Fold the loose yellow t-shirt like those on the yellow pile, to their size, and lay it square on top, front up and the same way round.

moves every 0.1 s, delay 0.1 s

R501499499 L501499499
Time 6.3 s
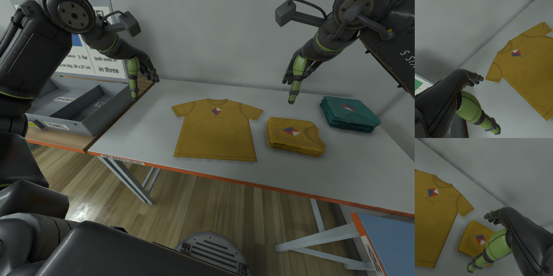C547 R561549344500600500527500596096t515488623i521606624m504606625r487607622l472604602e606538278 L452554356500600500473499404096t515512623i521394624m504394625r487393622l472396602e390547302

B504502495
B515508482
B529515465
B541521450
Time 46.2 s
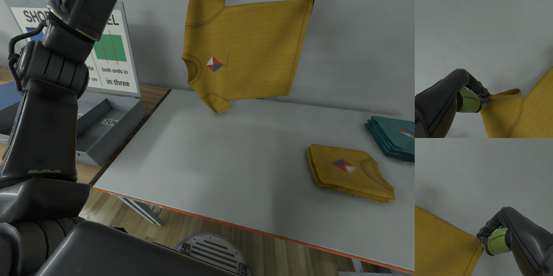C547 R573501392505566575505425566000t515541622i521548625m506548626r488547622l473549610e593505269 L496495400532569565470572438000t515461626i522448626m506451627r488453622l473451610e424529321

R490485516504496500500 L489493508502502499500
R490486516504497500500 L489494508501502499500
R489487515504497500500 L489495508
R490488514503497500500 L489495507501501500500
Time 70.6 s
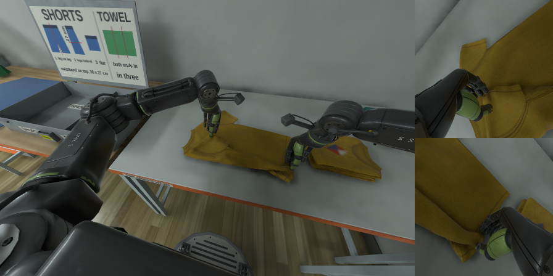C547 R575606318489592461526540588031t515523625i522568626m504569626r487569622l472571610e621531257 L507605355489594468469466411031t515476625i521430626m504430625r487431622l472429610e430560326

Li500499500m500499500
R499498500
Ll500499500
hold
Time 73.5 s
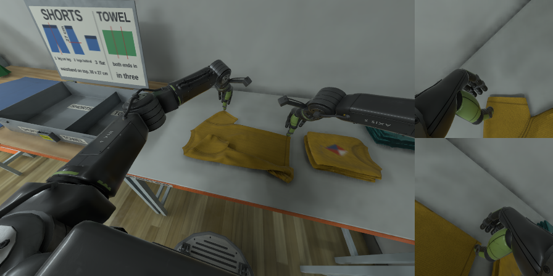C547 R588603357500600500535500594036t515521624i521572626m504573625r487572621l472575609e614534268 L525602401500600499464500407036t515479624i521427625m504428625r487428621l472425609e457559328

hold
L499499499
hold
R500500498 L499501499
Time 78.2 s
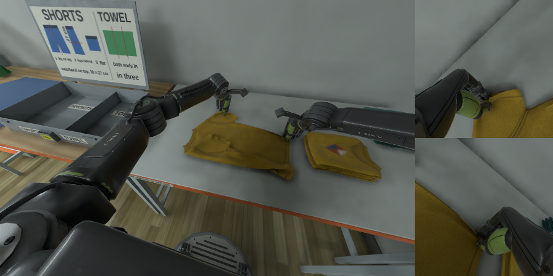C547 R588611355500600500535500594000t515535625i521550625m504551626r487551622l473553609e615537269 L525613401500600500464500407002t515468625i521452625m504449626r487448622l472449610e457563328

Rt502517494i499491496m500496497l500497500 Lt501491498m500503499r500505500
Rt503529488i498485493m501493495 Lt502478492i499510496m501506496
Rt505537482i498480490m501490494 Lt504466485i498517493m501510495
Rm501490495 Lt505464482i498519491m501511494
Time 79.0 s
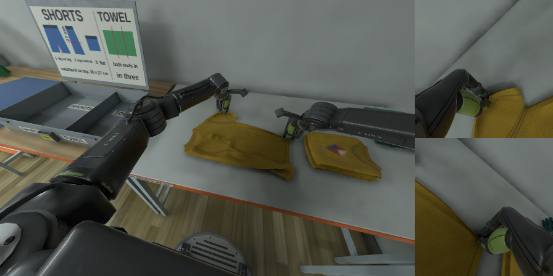C547 R588611355500600500535500594000t514538624i521549625m505550625r487547622l472549609e615537269 L525613401500600500464500407000t515463625i521451625m505451626r487453622l472451609e457563328

R499499498 L499497498501499500500i497520490
R499496497501500500500 L499492497
R499493497502500499500 L498488497502500500500t505465483
R499491497502500499500t505534483 L498485496
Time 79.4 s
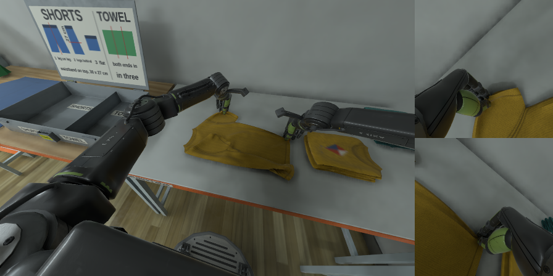C547 R588610354500600501535499594000t514539624i522548625m505550626r487547622l472549609e615536268 L525611400500600501465501406000t514463625i521451625m503452626r487453622l472451609e456563328

R498490497502500499500 L497484495502500499500
R498490497 L498484496
R498491498502500500500 L498485496501500499500
R499492498 L499488496
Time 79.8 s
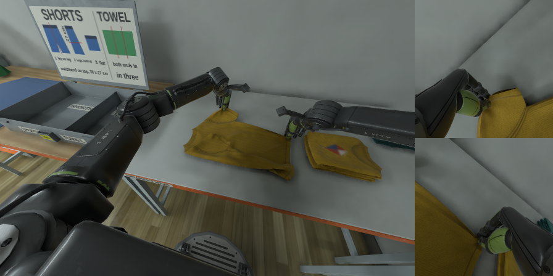C547 R587607353501600504535496594000t514539624i522548625m505550626r487547622l472549609e616535266 L524605399501600504465504406000t514463625i521450625m503452626r487453622l472451609e453561328

R499494498501500499500 L499491498501500500500
R499496499 L499494499501500500500
R499498499
hold
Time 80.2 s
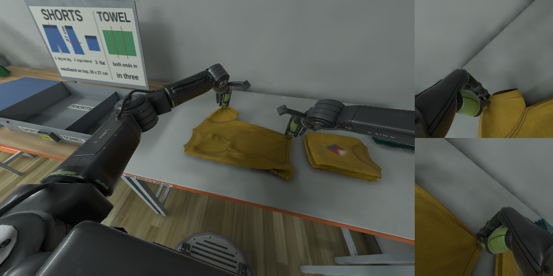C547 R587605353502600505535495594000t514539624i522548625m505550626r487547622l472549609e616534265 L524602399502600505465505406000t514463625i521450625m503452626r487453622l472451609e451559328

hold
hold
R499498498 L498495496
R499496497501500500500 L497490494501500499500
R498494496502500500500 L496485492502500499500
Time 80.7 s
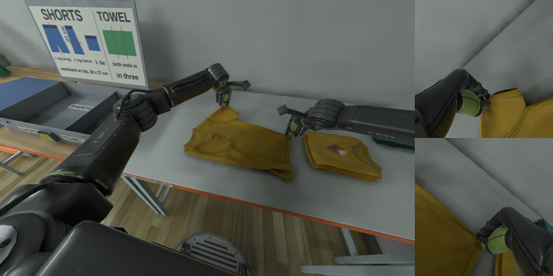C547 R587605353502600505535495594000t514539624i522548625m505550626r487547622l472549609e616534265 L524601398502600505465505406000t514463625i521450625m503452626r487453622l472451609e451559328

R497493495502501499500 L496483489502500499500
R498493494502500499500 L496482487502500499500
R497494494503500499500 L495483486502500499500
R497494493503500499500 L494483486502500500500
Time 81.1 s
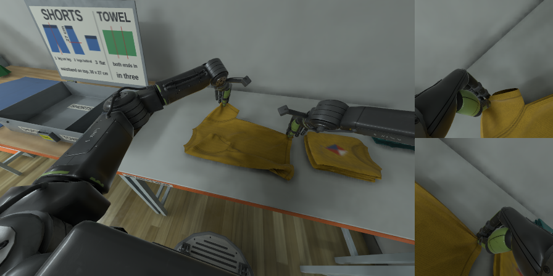C547 R587602351503600508535491593000t514539624i522548625m505550626r487547622l472549609e617533263 L522594394504600508465509407000t514463625i521450625m503452626r487453622l472451609e446557328

R497494493502500499500 L494484485503500499500e488492500
R497495492502500499500 L494486483503500499500
R497496492503500499500 L493488482502500499500
R497497491503499499500 L493488481502500499500
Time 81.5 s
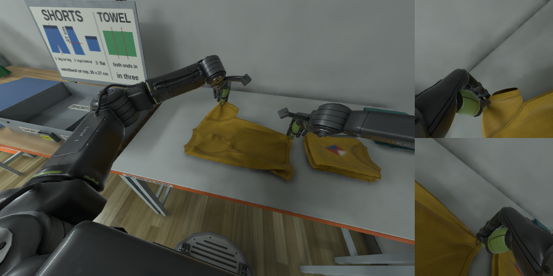C547 R585601348505599512535487593000t514539624i521548625m505550626r487547622l472549609e619533261 L520588387505599513465514407000t514463625i521450625m503452626r487453622l472451609e439555328

R497496491503499499500 L492488481503500499500
R497497490 L492489480503499499500
R496497490502500499500 L492490479502499499500
R496497490503499499500 L492492479502499500500
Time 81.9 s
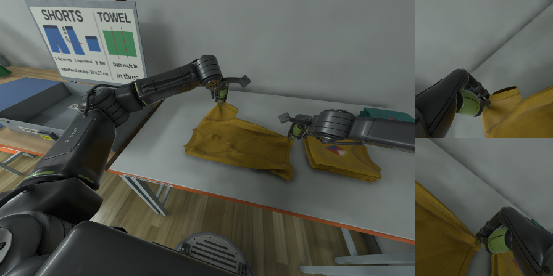C547 R584600345506599516534483593000t514539624i521548625m505550626r487547622l472549609e621533258 L517583379506598517467518407000t514463625i521450625m503452626r487453622l472451609e433555327

R496498490503499499500 L492495479502499500500
R497499491503500499500 L493497478502500499500
R497500491503500499500 L492500479502500499500e487498497
R496500490503500499500e502500496 L492502479502500499500e488500496
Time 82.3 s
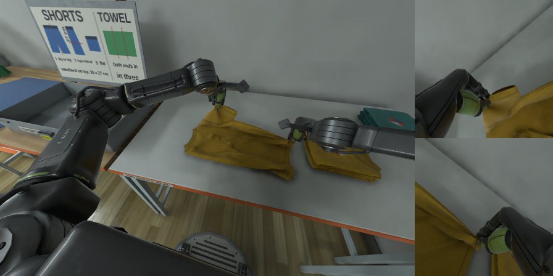C547 R583599341507598521533478592000t514539624i521548625m505550626r487547622l472549609e622534256 L514582370508598520467522408000t514463625i521450625m503452626r487453622l472451609e427555326

R496501490503500499500 L491503478502500500500e488502496
R496500491503500499500 L492504478502500500500
R497503490502500499500 L492506479502500499500
R497503490503500499500 L493507479502500499500
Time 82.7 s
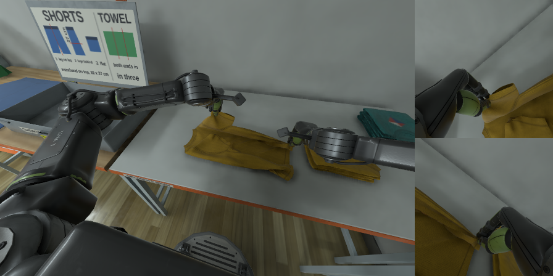C547 R582600337509596525532474591000t514539624i521548625m505550626r487547622l472549609e623535255 L511584361509597524468525409000t514463624i521450625m503452626r487453622l472451609e422555324

R497502491503500499500 L493507480502500500500
R497502492503500499500 L493509481502500500500
R497502492503500499500 L493511482503500499500
R497504492503500498500 L493513483
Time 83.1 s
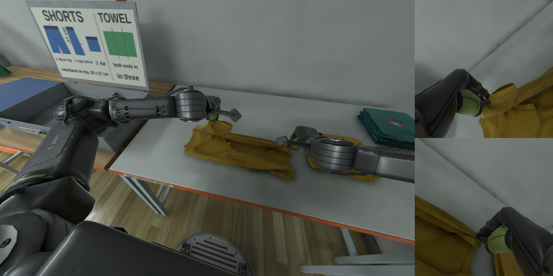C547 R581602334510595529532469590000t514540624i521548625m505550626r487547622l472549609e624537253 L508588353510596527468529410000t514463624i521450625m503452626r487453622l472451609e418558323

R497504492503500498500 L494514484502500499500
R498504493503500499500 L495516486502500499500
R498505493503500499500 L495517487502500500500
R498506494503500499500 L496516489e498508498
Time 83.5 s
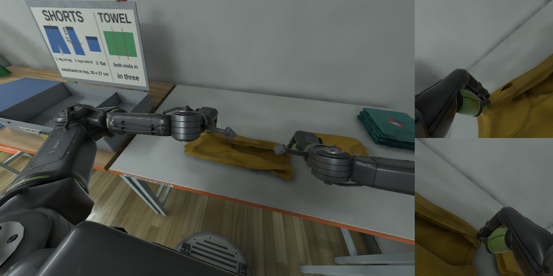C547 R580604331512593533531465588000t514540624i521548625m505550626r487547622l472549609e625539253 L505594347511595531469533411000t514463624i521450625m503452626r487453622l472451609e416563321

R498505495503500500500 L497516491501500500500e498508498
R499504496502500500500 L497513494e497507498
R499503497 L498509495e498504499
L499504497
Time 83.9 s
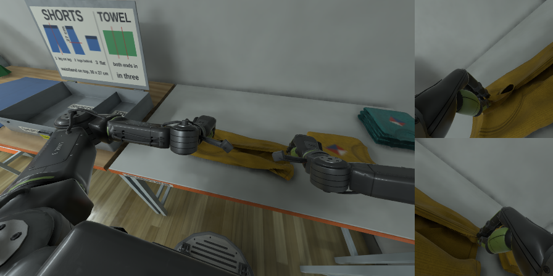C547 R580605330513592537531461587000t514540624i521548625m505550626r487547622l472549609e626541253 L504600344511594532469534411000t514463624i521450625m503452626r487453622l472451609e415566320

hold
R499499499
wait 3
L499499500501500499500
hold
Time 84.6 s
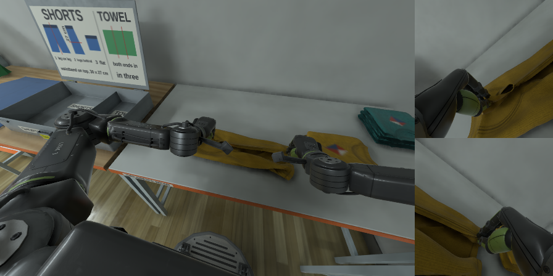C547 R579606330513592536531461587000t514540624i521548625m505550626r487547622l472549609e626542253 L504601343511594532469534411000t514463624i521450626m503452626r487453622l472451609e415566320

L499500500500500500500
hold
hold
hold
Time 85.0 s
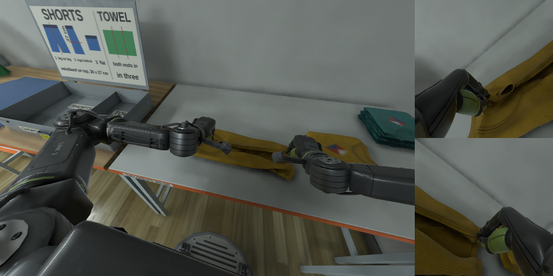C547 R579606330513592536531461587000t514540624i521548625m505550626r487547622l472549609e626542253 L504601344512594532469534411000t514463624i521450626m503452626r487453622l472451609e414566320

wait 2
R500500499 L499500497
L499502495
R499501498 L499503495
R499501498 L498503495
R499501498 L498503495
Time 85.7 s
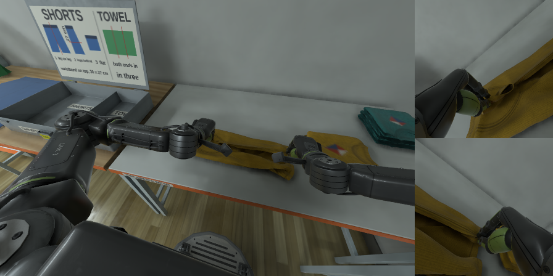C547 R579606329513592536531461587000t514540624i521548625m505550626r487547622l472549609e626542253 L504602343512594532469534411000t514463624i521450626m503452626r487453622l472451609e414567320

L498503496
R500500499 L499502497
hold
hold
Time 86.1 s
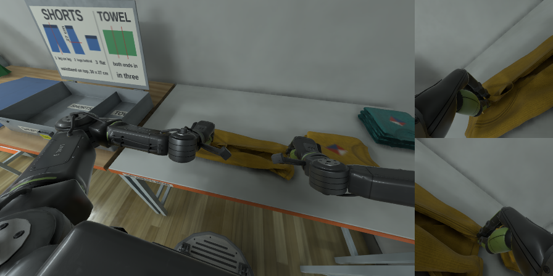C547 R579607329513592536531461587000t514540624i521548625m505550626r487547622l472549609e626542253 L503603341512594532469534411000t514463624i521450626m503452626r487453622l472451609e414568319

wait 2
Rt504529486i498485493m500492495r500502500l499502500 L499498499t505469486i498517492m502508496r500498500l500498500
R499498499t502511495i499500499m499504499r500507500l497510501 Lt502487495i499502498m501495499r500492500l499492501
R499497499t501490500i500518501m499513500r499518501l498522501 L500498500t501508499i500484500m500479501r499482501l499481501
Rt501481501i500522501m499518500r500520501l501522500 L500497500t501516500i500479500m500479500r500480501l500478500
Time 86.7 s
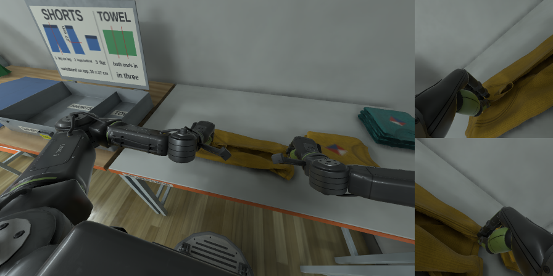C547 R579607329513592536531461587000t514541623i521551626m505553625r487551621l470554610e626542253 L503603341512594532469534411000t514462624i521448626m503449626r487449621l472446610e414568319

R500497499t502477501i500522499m500515499r501515500 Lt501521500i500479499m501481499r501486500l501486499
Rt500486501i500512499m500512500r501508499l502507499 L499498499t500513501i500488500m501491499r501491499l501493499
Rt500496500i500504499m500506500r500506499l501503499 L499498499t500504500i500496500m501497499r500494499l501496499
R499498500
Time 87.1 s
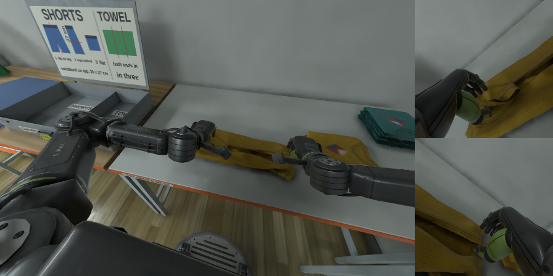C547 R579606329513592536531461587037t515520624i521573625m504571625r488569622l472574610e626542253 L503603341512594532469534411038t515480624i521427625m504427625r488431622l472428609e414568319

L500498499i500501500
Ll500499500
R500498499 Li500501500
hold
hold
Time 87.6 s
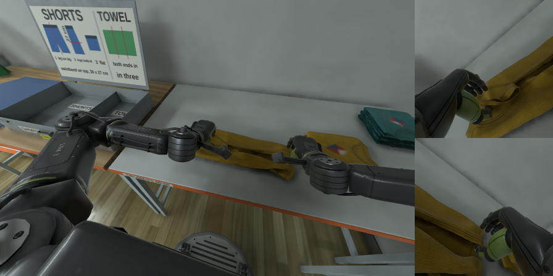C547 R579606329513592536531461587037t515521624i521573625m504573625r487573621l473575609e626542253 L503602341512594532469534411036t515479624i521427625m504428625r487427621l473425609e414567319

hold
R499497496498500500500 L498496496498501501500
R498493492496499501500 L496492492495501502500
R497489490494497502500 L495488492494503502500
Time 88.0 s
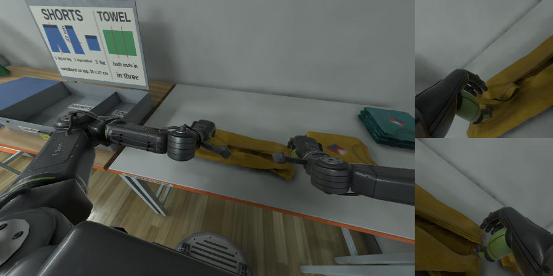C547 R579605328513593535531463588037t515521624i521573625m504573625r487573621l473575609e626541252 L503601340511595530468532411036t515479624i521428625m504428625r487427621l473425609e414567319

R496487489492496503500e502484488 L495485495493505503500
R495484490491495502500 L494483499493507503500
R495482491491493502500 L493482501494510503500
R494482492492492502500 L492482501494512503500
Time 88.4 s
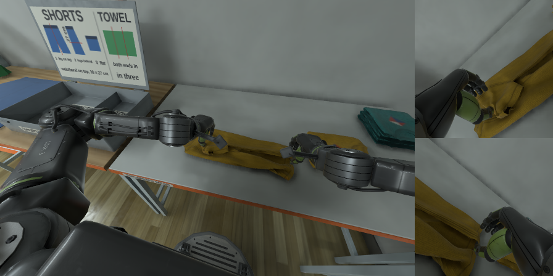C547 R577600324507597524525475593037t515521624i521573625m504573625r487573621l473575609e627536248 L500596338509598519459521411036t515479624i521428625m504428625r487427621l473425609e410562319

R493482493493491502500 L492482501495513502500
R492482493494491501500 L492484502496512502500
R491483492495491501500 L492486503496512502500
R490484491495491501500 L492486503497512502500
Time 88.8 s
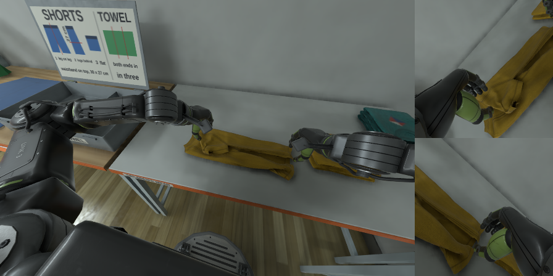C547 R574592320502599515513485598037t515521624i521573625m504573625r487573621l473575609e627531242 L497589339508599511442513419036t515479624i521428625m504428625r487427621l473425609e403556315

R490485491495491500500 L492487505497512502500
R489486492495491500500 L493487506497512503500
R488486492495490500500e498495499 L493488507497512503500e495491496
R487486492496490500500e497489497 L493488509498512502500
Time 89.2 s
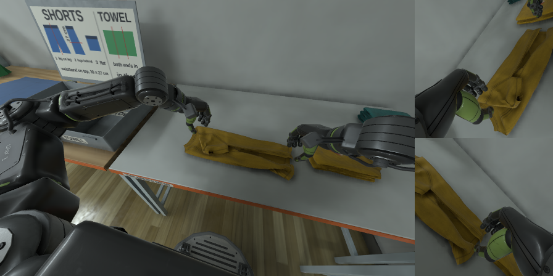C547 R569586317500600508499492600037t515521624i521573625m504573625r487573621l473575609e627527239 L494584342505600505428507431036t515479624i521428625m504428625r487427621l473425609e399553312

R487486492496490500500e496488498 L493488510498512502500
R485487492497489500500 L493489510499513502500
R485488492497489500500 L493490511499513502500
R485489492498489500500 L494492512499512502500
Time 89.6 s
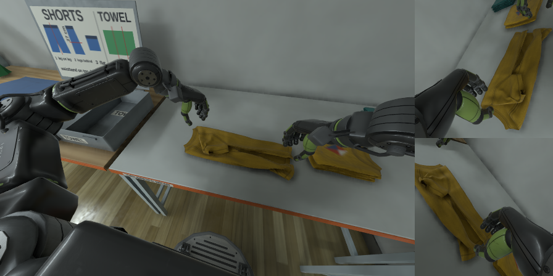C547 R563581313500600503483497598037t515521624i521573625m504573625r487573621l473575609e626523239 L491579346502600502416503445036t515479624i521428625m504428625r487427621l473425609e399551311

R486490493498490500500 L494493511499511501500
R488492494499492500500 L495495509500509501500
R491493495500494500500 L496496506500506501500
R495496497500497500500 L498498503500503500500
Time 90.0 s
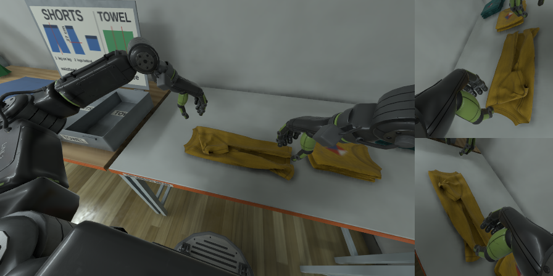C547 R558577311500600500470500595037t515521624i521573625m504573625r487573621l473575609e625521240 L489577351501600500409501459036t515479624i521428625m504428625r487427621l473425609e400551312

R499498498 L500499500500501500500
L500499499
hold
hold
hold
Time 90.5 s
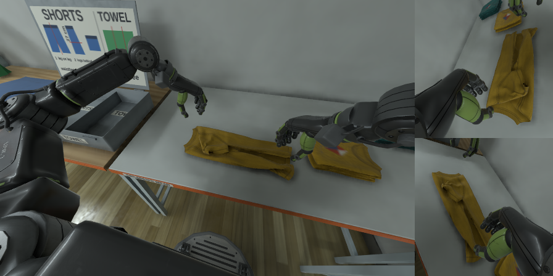C547 R557577310500600500468500595037t515521624i521573625m504573625r487573621l473575609e624521240 L488577352500600500408500460036t515479624i521428625m504428625r487427621l473425609e400551312

B504498500
B513491500
B524483500
B530480500
